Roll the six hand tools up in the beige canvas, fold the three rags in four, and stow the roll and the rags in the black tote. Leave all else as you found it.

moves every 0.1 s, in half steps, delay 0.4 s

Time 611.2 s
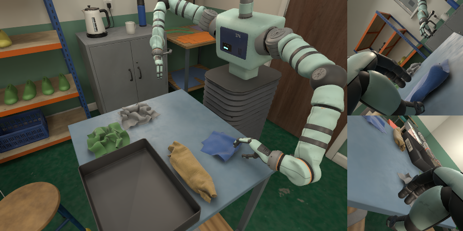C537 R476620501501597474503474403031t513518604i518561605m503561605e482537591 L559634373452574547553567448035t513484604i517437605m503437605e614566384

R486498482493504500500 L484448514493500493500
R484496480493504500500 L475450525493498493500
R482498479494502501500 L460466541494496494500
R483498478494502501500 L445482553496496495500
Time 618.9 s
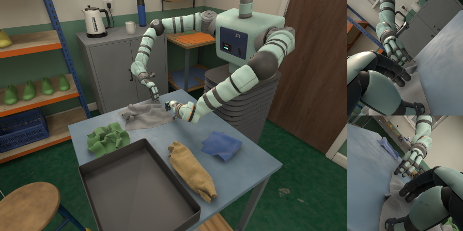C537 R470636468523589460545454423038t513514605i518565605m503565605e472567557 L493637434474589538550546426037t512485604i517435605m503435605e567560396

R510506499525498513500 L508506498477496483500
R508508498524498515500 L502506504477496483500
R506506499520498513500t501495500 L500506504481498486500
R503506499515498510500 L498506503485500490500t500506500
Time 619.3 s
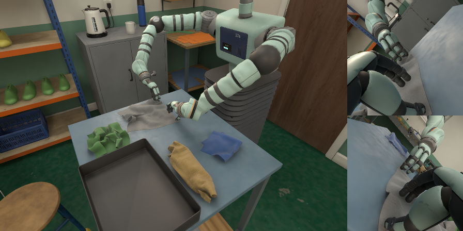C537 R472637468518594470548465420038t513514605i518565605m503565605e471563554 L496637432480594529553535423038t513486604i517435605m503435605e568555396

R503506499512500507500 L498506503488500493500t500505500
R503504499512500507500 L501506503488500493500
R503504499512500507500t500496501 L501506503490500494500t499504501
R503504499513500506500 L501506503490500494500t499503501e484500514
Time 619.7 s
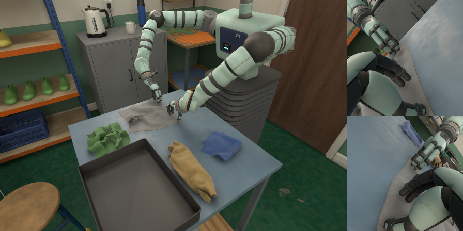C537 R473638468509599485552483416039t514513604i518565605m503565605e472554547 L497638432490599514558517420040t513488604i517435605m503435605e563547401

R502506501511500505500t499502500i500498500m500499500 L501506503491500492500t500497500i500503500m500502500
R502504501508500505500t500509499i500495500m500498500 L499506502494500494500t500489499i500507499m500504499
Rt500514498i500491499m500496500 L499506502497500498500t501484497i500511498m500506499
Rt500511498i500494499 Lt500488498i500507499
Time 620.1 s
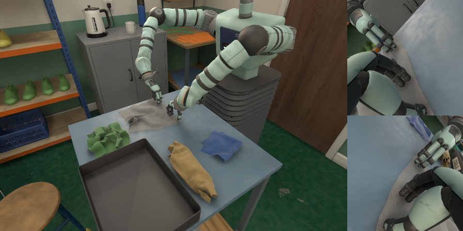C537 R473639468503600494553493415040t514513605i518565605m503565605e474549541 L496639432496600506559507419040t513488604i517435605m503435605e559543405

Rt500505499m500496499 Lt500495499i500503500m500503500
Ri500498500m500497500 Lt500501501
Rt499498501i500499500 Li500499501m500502501
Ri500498500 Li500500501
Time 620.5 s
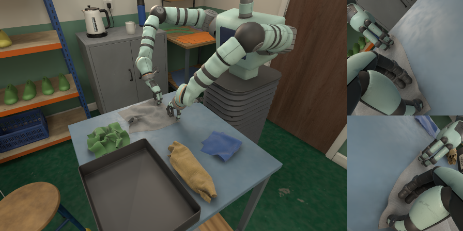C537 R473639468501600499553499415026t514522604i518559605m503562605e475547537 L496640432500600501559501419023t513477603i517444604m503440604e556542408

Rt500507499i500493499m500496500 L501502503t500493498i500506499m500506499
R502502501t501517495i499486497m500493498 Lt501483495i500512497m500509498
R501502498t502522492i499483495m500491497 L500502504t502479492i500515495m500510497
R502500497t502518492i499486495m500491497 L500500504t502484494m500509498
Rt501512495 L500500504t501487495i499511496m500506499
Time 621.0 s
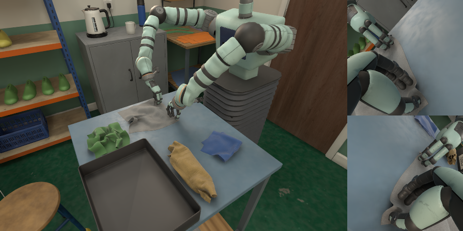C537 R473639468501600499553499415023t513523604i518558605m503559605e475547538 L496639432499600502559502419019t513475603i517445605m503441605e557542408

R503498499i500489496m501495499 L500500504t501487494i499512495m500504499
R504498498t502512495 L499500506t502486494i499513495m501504499
R504498498t502513494i500487495m500495499 Lt502485494i499514495m501505499
R504498498t502514494m500495499 L499500506t502485493
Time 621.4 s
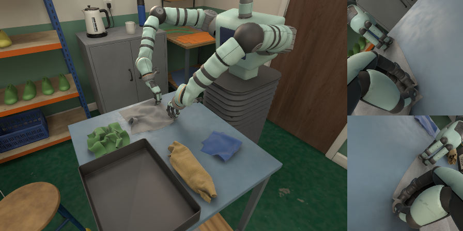C537 R473640467501600499553499415000t514537600i517548603m503550602e475547537 L496640432499600502559502419000t514464600i518452603m503452602e556542408

R504498498i499487495 L499500506t502484493i500515494m500506498
R504498498t501515493i499486495m500495498 L497502505t502483492i500516493m500507497
R504500498t502516493i500485494m500494498 L499502506t502482492
hold
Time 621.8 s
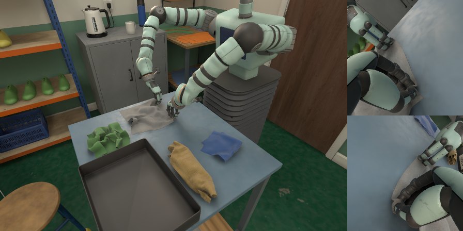C537 R473640467501600499553499415000t514537601i517548603m504548603e476547537 L495640433499600502559502419000t514464601i517452604m504453603e556542409

R502498501t502517492i499485494 L501500503
Rm501494498 L501500503
R502498501t501517492i497485494 Lm500507497
Rt502518491i499484493
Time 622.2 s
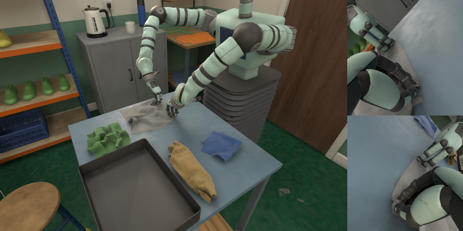C537 R474640466501600499553499415000t514537601i519547604m503546603e476547536 L495640434499600501559502419000t515464602i519453604m504454604e555542409

R502498501m500495498
Rt501519491i497484493m500494497 Lt501481491i498516493
Ri494486494
Rt502520490i496486493m500493497
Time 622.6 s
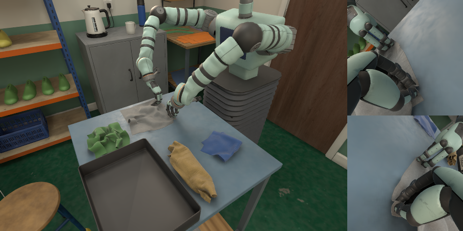C537 R474639466501600499553499415000t513537602i517547605m504545603e476547536 L495639434499600501559502419000t515464602i519453605m503454604e555542409

Ri497484493 Li495516493
Ri498484492
Rt504520490i500483492 Lm501507497
Lt500480490
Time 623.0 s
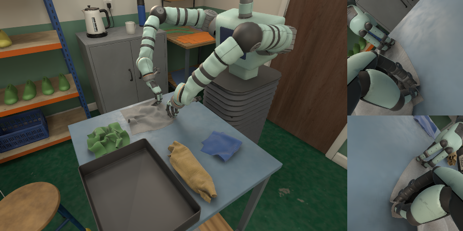C537 R474639466501600499553499415000t513537602i519545605m504545604e476547536 L495639434499600501559502419000t516464602i521453605m503455604e555542409

hold
R500494500 L501496503
R500488500m501493497 L501488503500502500500
R501476498 L499478502500504500500t500479490e504496498
R501466498m501492496 L498468499498506499500e506490499
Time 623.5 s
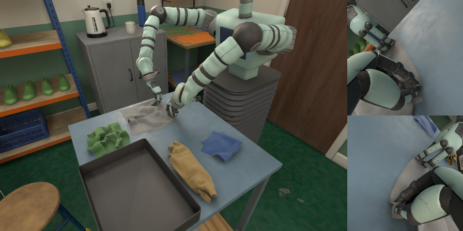C537 R474639466501600499553499415000t512537602i517545605m503545604e476547536 L495639434499600501559502419000t516465602i523454605m503455604e555542409

R501462498502500501500 L498462499498506499500t501482491m501505498e504488500
R499462497 L497462498500506500500e507492497
R499468497 L498468499500506500500
R500476500 L498476499
